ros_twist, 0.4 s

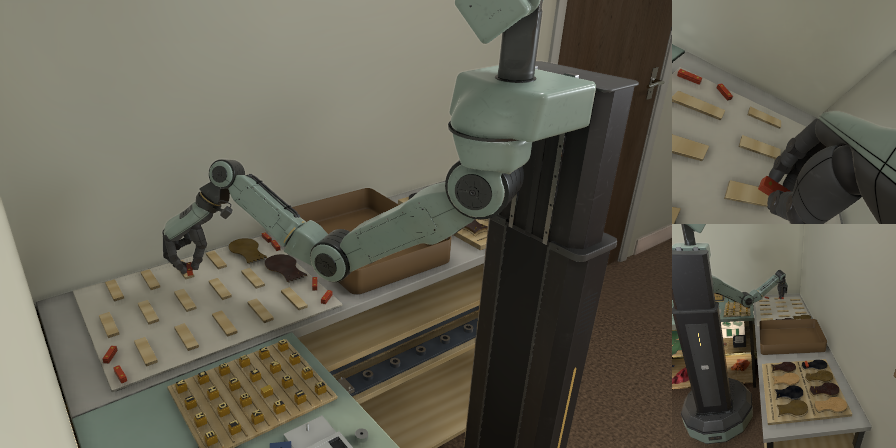R 481 -598 118, 0 -1 -100, 94 -34 1, 8, tips 20 39 148, 31 66 150, 8 67 149, -13 51 68. Base. Camera 829 694 879, -47 -76 -45, -85 53 -2

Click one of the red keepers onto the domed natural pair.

twist: {linear: {x: -0.200, y: -0.017, z: 0.088}, angular: {x: 0.01, y: 0.00, z: -0.58}}
gripper: {position: 0.000}
thumb: {thumb_x: 0.000, thumb_y: 0.000, thumb_z: 0.000}
index: {index_x: 0.000, index_y: 0.000, index_z: 0.000}
middle: {middle_x: 0.000, middle_y: 0.000, middle_z: 0.000}
ring: {ring_x: 0.000, ring_y: 0.000, ring_z: 0.000}
cmd_vel: {linear: {x: 0.000, y: 0.000}, angular: {z: 0.000}}
